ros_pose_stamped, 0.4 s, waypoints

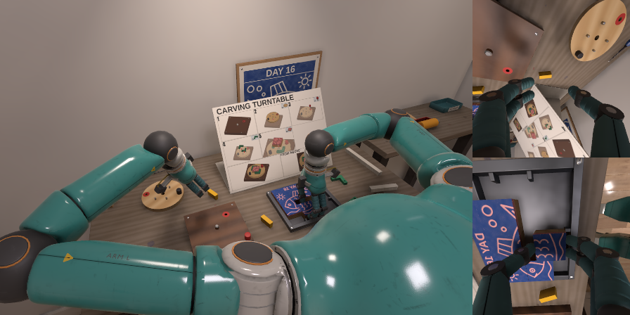R 347 -70 854, -1 0 -100, -100 1 1, 44, tips 0 -32 146, 12 29 147, -12 29 147. L 488 250 953, 41 -27 -87, 85 45 26, 53, tips 0 36 146, 12 -34 147, -12 -34 147. Base. Camera -111 316 1471, 76 -26 -59, -35 -94 -4
right_pose: {position: {x: 0.3466, y: -0.0700, z: 0.8536}, orientation: {x: 0.705, y: -0.709, z: -0.006, w: 0.003}}
right_gripper: {position: 0.0436}
right_thumb: {thumb_x: 0.0000, thumb_y: -0.0321, thumb_z: 0.1455}
right_index: {index_x: 0.0115, index_y: 0.0287, index_z: 0.1466}
right_middle: {middle_x: -0.0115, middle_y: 0.0287, middle_z: 0.1466}
left_pose: {position: {x: 0.4884, y: 0.2499, z: 0.9527}, orientation: {x: 0.525, y: 0.812, z: -0.003, w: 0.255}}
left_gripper: {position: 0.0531}
left_thumb: {thumb_x: 0.0000, thumb_y: 0.0358, thumb_z: 0.1458}
left_index: {index_x: 0.0115, index_y: -0.0343, index_z: 0.1469}
left_middle: {middle_x: -0.0115, middle_y: -0.0344, middle_z: 0.1467}
base: {forward: 0.0000, left: 0.0000, turn_left: 0.000}

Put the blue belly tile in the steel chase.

right_pose: {position: {x: 0.3466, y: -0.0700, z: 0.8539}, orientation: {x: 0.705, y: -0.709, z: -0.006, w: 0.003}}
right_gripper: {position: 0.0502}
right_thumb: {thumb_x: 0.0000, thumb_y: -0.0360, thumb_z: 0.1456}
right_index: {index_x: 0.0115, index_y: 0.0322, index_z: 0.1464}
right_middle: {middle_x: -0.0115, middle_y: 0.0322, middle_z: 0.1464}
left_gripper: {position: 0.0530}
left_thumb: {thumb_x: 0.0000, thumb_y: 0.0360, thumb_z: 0.1458}
left_index: {index_x: 0.0115, index_y: -0.0334, index_z: 0.1469}
left_middle: {middle_x: -0.0115, middle_y: -0.0342, middle_z: 0.1467}
